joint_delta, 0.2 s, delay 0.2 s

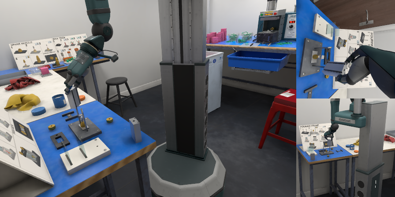R joints 22 76 104 -49 -49, 543 -211 959, 15 -55 -82, 96 26 0, 23, tips 14 20 124, 15 72 125, 6 45 62. Torso joints 965. Base. Camera 969 345 1164, -80 -46 -39, -46 88 -10

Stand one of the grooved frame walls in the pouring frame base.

R509496466597632485t501516497i502485496m500500500 B500500500
